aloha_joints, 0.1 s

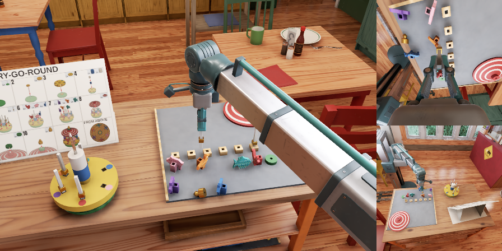R joints 65 99 147 149 -1 -99 -56, 358 -680 1027, -1 0 -100, -17 -99 1, 8. Torso joints 643. Base. Camera 526 73 1649, -13 -77 -63, -98 18 -1
[1.143, 1.733, 0.147, 0.149, -0.009, -1.733, -0.972, 0.08, 0.643, 0.000, 0.000, 0.000]

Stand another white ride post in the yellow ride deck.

[1.052, 1.728, 0.154, 0.155, -0.002, -1.725, -0.801, 0.00, 0.643, 0.000, 0.000, 0.000]
